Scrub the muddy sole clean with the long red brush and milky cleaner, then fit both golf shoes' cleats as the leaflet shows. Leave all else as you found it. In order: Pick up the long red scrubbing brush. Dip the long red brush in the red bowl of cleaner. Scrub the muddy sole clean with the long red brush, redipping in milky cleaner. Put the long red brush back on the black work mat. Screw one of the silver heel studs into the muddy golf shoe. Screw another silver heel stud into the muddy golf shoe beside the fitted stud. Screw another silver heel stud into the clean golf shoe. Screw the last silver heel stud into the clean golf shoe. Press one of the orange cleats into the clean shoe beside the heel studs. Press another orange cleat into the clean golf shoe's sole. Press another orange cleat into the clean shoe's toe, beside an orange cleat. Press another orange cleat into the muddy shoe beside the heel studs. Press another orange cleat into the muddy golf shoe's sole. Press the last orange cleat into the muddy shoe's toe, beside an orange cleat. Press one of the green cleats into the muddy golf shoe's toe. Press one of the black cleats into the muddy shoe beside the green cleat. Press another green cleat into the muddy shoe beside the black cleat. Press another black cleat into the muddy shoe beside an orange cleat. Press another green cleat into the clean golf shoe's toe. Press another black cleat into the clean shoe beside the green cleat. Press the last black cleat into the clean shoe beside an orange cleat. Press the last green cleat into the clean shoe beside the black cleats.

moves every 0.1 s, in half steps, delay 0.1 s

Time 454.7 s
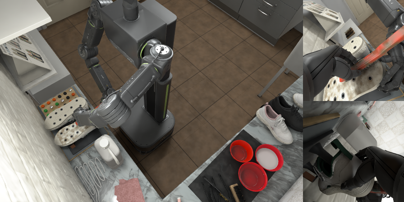C561 R417787375423493436564500423064t513497604i518572605m504577605r490578602l478575591e406743473 L411768374504600503570499428014t514474605i520448605m506447605r491464547l482465543e470670335

hold
hold
L521500517500500500500
L554498544
L547498538
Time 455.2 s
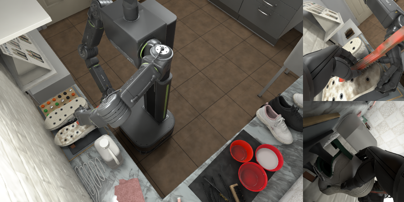C561 R417787375423493436564500423064t513497604i518572605m504577605r490577602l477576591e406743473 L414768377504600504570499428014t514474605i520448605m506447605r491464547l482465543e470668335

L502502500
L446506452
L413510423
L438508442
L500502496
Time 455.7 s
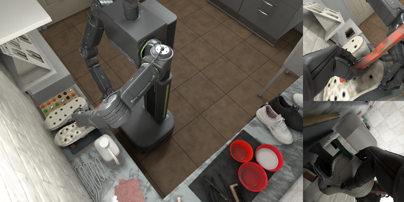C561 R417787375423493436564500423064t513497604i518572605m504577605r490577602l477576591e406743473 L407769370505600504570499428014t515474605i520448605m506447605r491464547l482465543e469672335

L560498546500498502500
L595494574
L572496553
L510502502t503476490i497513495
L448508452
